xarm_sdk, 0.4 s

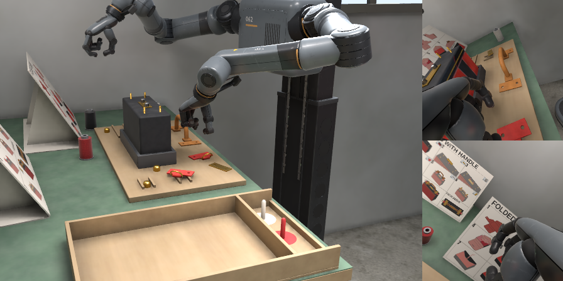R 585 -287 287, 0 0 -100, 97 -25 0, 9, tips 17 29 107, 25 64 109, 6 44 75, -13 40 67. L 448 88 97, -11 2 -99, -12 99 4, 26, tips 17 -18 108, 27 -75 109, 6 -44 75, -13 -40 67. Base. Camera 1210 1171 519, -57 -76 -32, -80 59 1
right.set_servo_cartesian([585.2, -286.6, 286.6, 179.9, 0.2, 75.4])
right.set_gripper_position(77)
right.move_thumb(17.4, 28.7, 107.4)
right.move_index(25.5, 63.9, 109.1)
right.move_middle(5.6, 43.9, 74.9)
right.move_ring(-13.1, 40.3, 66.9)
left.set_servo_cartesian([448.2, 88.1, 96.6, 177.9, -6.1, -172.7])
left.set_gripper_position(226)
left.move_thumb(17.0, -17.5, 107.5)
left.move_index(26.6, -75.5, 108.8)
left.move_middle(5.6, -43.6, 74.9)
left.move_ring(-13.1, -40.4, 66.7)
base.move(0.0, 0.0, 0.0)

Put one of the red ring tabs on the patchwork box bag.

right.set_servo_cartesian([586.3, -286.6, 285.9, 180.0, 0.3, 75.4])
right.move_thumb(17.4, 28.2, 108.0)
right.move_index(25.4, 64.0, 109.1)
right.move_middle(5.6, 44.1, 75.1)
right.move_ring(-13.1, 40.3, 67.0)
left.set_servo_cartesian([467.3, 81.8, 42.7, 178.0, -6.1, -172.7])
left.set_gripper_position(225)
left.move_thumb(17.0, -17.3, 107.5)
left.move_index(26.0, -75.6, 108.7)
left.move_middle(5.6, -43.3, 74.6)
left.move_ring(-13.3, -39.9, 66.4)
